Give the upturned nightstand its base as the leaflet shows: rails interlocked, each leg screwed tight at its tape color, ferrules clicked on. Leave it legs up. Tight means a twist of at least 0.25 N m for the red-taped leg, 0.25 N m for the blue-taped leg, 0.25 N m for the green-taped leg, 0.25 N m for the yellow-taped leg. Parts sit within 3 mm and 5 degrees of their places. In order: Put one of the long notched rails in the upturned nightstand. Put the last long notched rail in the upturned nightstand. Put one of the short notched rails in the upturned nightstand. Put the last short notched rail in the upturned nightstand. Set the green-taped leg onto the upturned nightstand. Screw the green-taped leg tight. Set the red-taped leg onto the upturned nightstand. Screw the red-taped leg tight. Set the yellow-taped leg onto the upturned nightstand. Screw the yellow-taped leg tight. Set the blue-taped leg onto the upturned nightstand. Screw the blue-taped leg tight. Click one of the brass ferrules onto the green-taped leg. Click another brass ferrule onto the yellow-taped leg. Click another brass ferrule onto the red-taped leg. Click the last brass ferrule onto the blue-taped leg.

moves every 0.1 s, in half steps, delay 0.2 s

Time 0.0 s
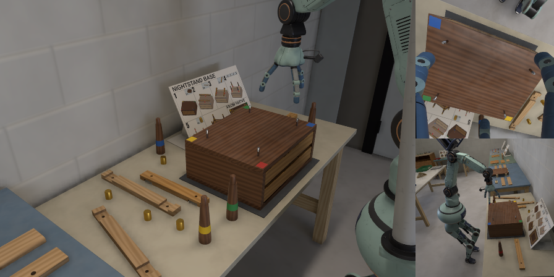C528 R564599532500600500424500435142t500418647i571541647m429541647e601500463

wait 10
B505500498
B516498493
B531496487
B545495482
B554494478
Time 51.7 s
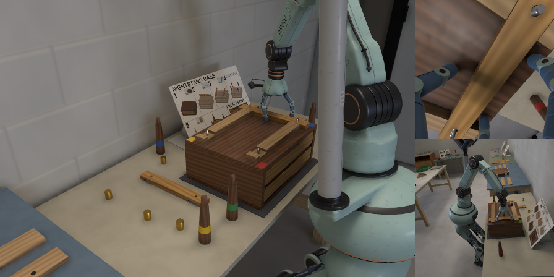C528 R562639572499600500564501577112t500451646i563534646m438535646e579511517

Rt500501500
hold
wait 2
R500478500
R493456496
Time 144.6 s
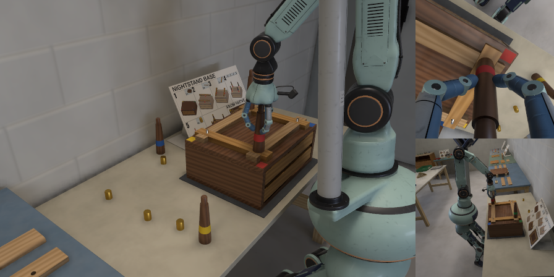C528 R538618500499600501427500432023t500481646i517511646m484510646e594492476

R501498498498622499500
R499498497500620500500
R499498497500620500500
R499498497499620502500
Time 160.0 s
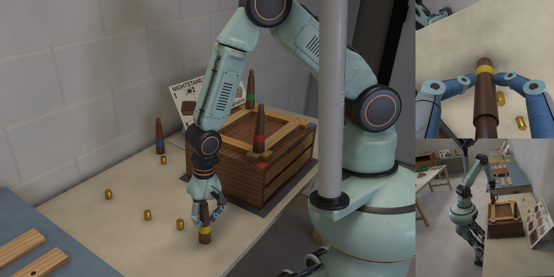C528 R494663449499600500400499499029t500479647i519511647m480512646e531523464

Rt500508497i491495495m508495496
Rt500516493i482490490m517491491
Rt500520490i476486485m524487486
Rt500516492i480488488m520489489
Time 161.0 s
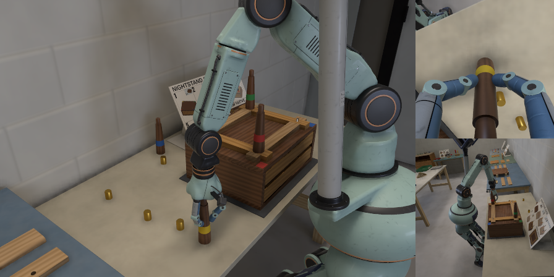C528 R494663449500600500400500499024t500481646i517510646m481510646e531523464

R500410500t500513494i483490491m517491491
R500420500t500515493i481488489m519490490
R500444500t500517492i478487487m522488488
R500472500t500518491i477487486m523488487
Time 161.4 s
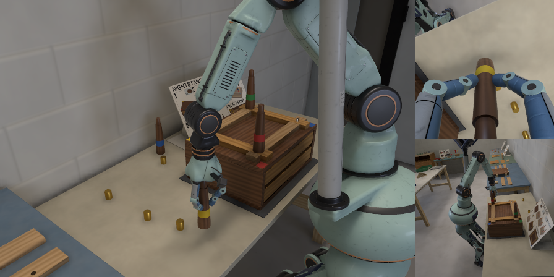C528 R494646449499600500400499499024t500481646i517510646m481510646e540514466

hold
hold
hold
R499490519500486500500
R501480539500468500500
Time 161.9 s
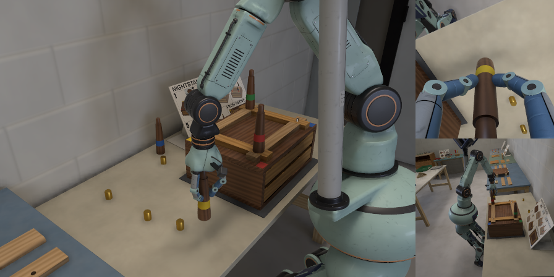C528 R495641449499600500400499499024t500482646i517510646m482511646e545510466

R503468564500448500500
R503460582500434500500
R504456592501426498500
R504456594501422498500
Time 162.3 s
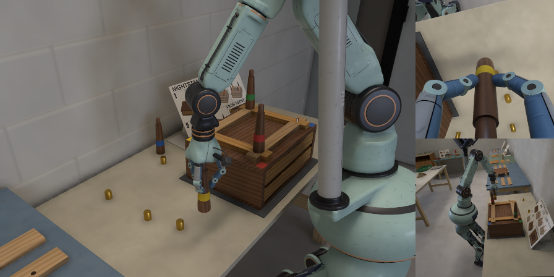C528 R495637457499600500403499477024t500482646i517510646m482511646e548508470

R504454594501422498500
R504454592501422498500
R504454592502422501500
R503456593502424501500
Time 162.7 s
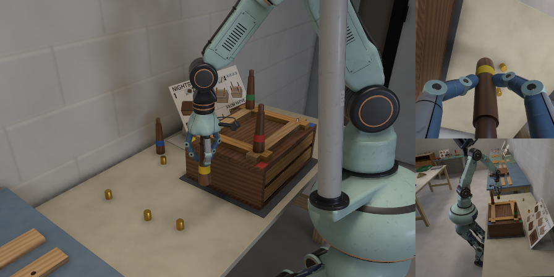C528 R495628477500600499430500429024t500482646i517510646m482511646e557504478

R504456594501424498500
R503456593501422498500
R503456593503422499500
R504454594503422499500
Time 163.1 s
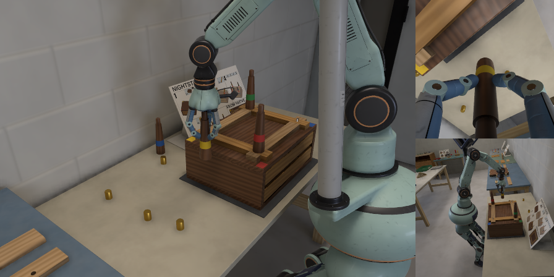C528 R496618497500600499480499402024t500482646i517510646m482511646e563502484

R504454592502424501500
R503460593502424501500
R503484589503426499500
R504510577501434498500
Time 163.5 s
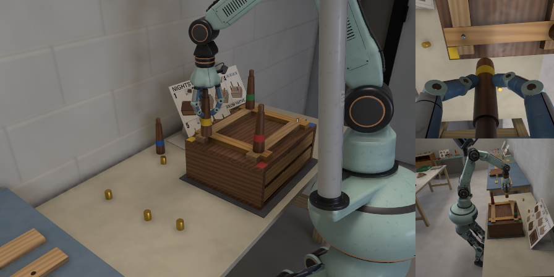C528 R497608517500600500537500407024t500482646i517510646m482511646e566502488

R502528547501460498500
R501536517502486501500
R500524500502496501500
R499508497
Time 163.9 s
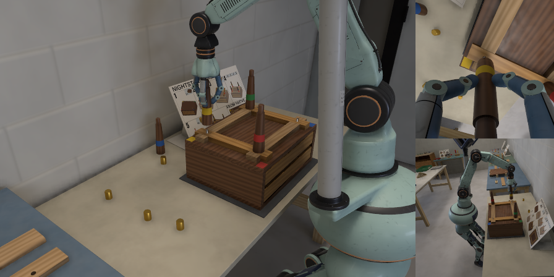C528 R497609533500600500574500432024t500482646i517510646m482511646e563505494

R500500500
hold
hold
hold
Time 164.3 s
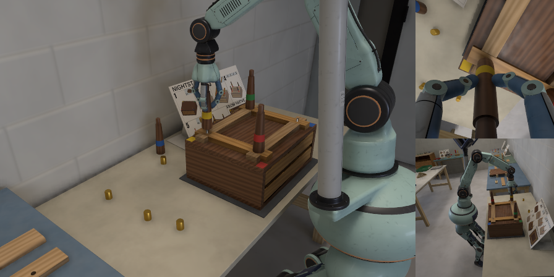C528 R497612533500600501575501434024t500482646i517510646m482511646e562506495

R500508500498502499500
R502514501497502501500
R502516501497502501500
R500514500
R500512500
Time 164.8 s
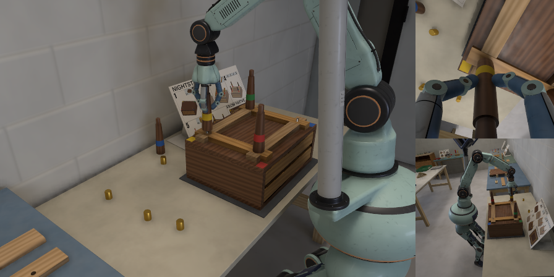C528 R497614534500600500574500433024t500482646i517510646m482511646e561506495

R500510500
R500506500
hold
hold
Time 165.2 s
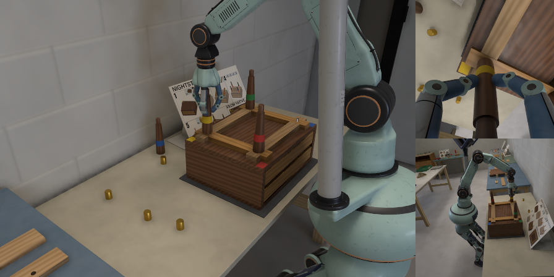C528 R497616534500600499574500433024t500482646i517510646m482511646e560507496

R500502500500510500500t500526484i467481475m533482476
R501502498500528500500t500532478i461477465m539478466
R501502498500566500500t500533478i460477464m539477465
R503502499500600500500
R503502499500616500500
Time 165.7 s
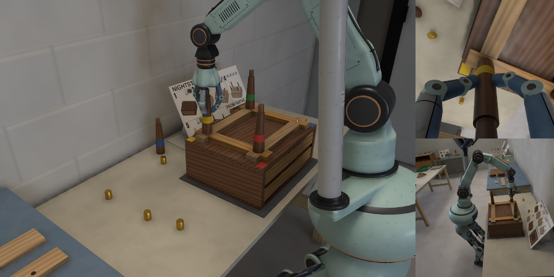C528 R497616534499600499567500426023t500482645i518509646m483511645e560507496

R503502499500618500500
R504502498500620500500
R502502497500620500500
R502502497500620500500
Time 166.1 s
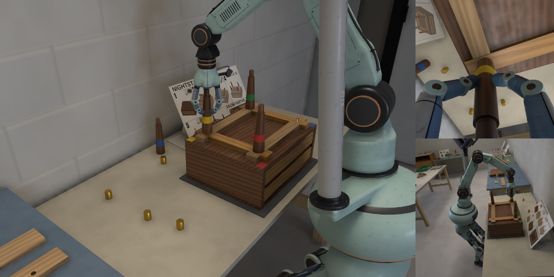C528 R498616534499600500493500400023t500482645i518509646m483511645e561507496

R502502497500620500500
R501502496500620500500
R499502497500620500500
R499502497502620501500
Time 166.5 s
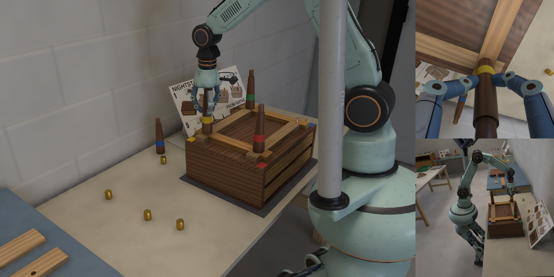C528 R498616533498600501418499443023t500482645i517509646m483511645e561506496

R499502497502620501500
R499502497499620502500
R498502499499620502500
R498502499500618500500i459479464
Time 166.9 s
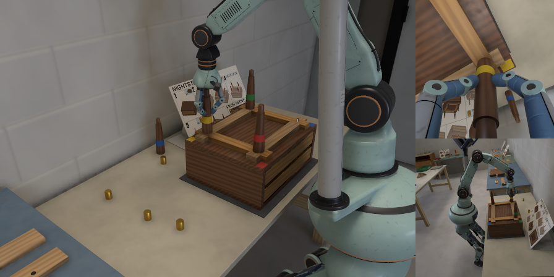C528 R498616533499600502404499528023t500482645i518509646m483511645e561506495

R498502499500618500500
R498502499500620500500
R497502501500620500500
R497502501500618500500
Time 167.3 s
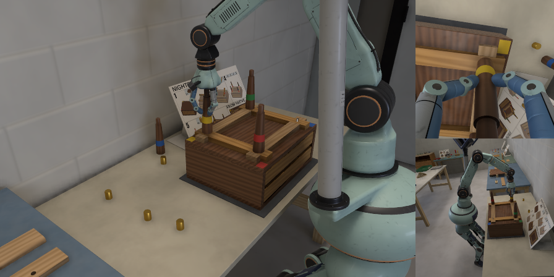C528 R498616533500600502462499592023t500483645i517510646m483511645e560507495

R499502502500618500500
R499502502500620500500
R499502502500622500500
R501502503502620501500
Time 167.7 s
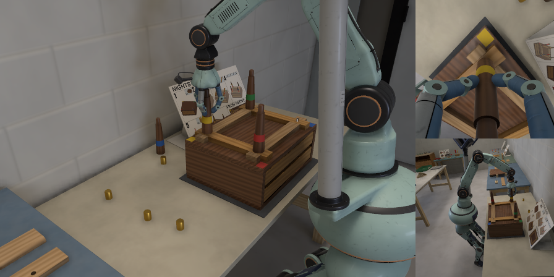C528 R497616533501600501547499588023t500483645i517510646m483511645e560507496

R502502501500620500500
R502502501500618500500
R502502501500612500500
R502502501500570500500
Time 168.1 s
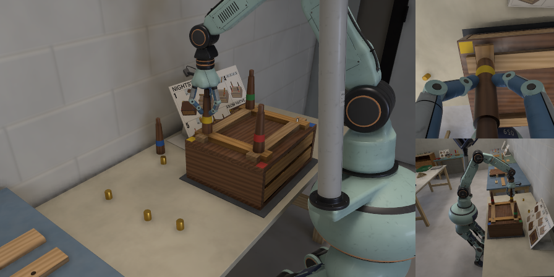C528 R497616533500600500598500518023t500482645i518509646m483511645e560507496

R502502501500526500500
hold
hold
R501502498500498500500t500525485i466483475m531481476
